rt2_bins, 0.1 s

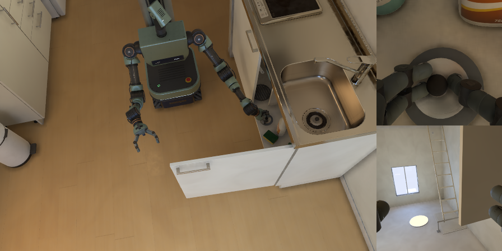R 784 -191 479, 95 30 -1, -30 95 -1, 105, tips 0 -62 146, 12 61 146, -12 61 147. L 552 640 31, 3 61 -79, 94 -30 -19, 16, tips 0 17 145, 12 -15 146, -12 -17 146. Camera 1495 103 2041, -45 -2 -89, 16 98 -11

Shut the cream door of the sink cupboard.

0 128 128 128 128 128 128 42 128 128 128 128 128 128 128 128 128 128 126 128 128 128 128 255 128 127 128 128 128 128 128 128 128
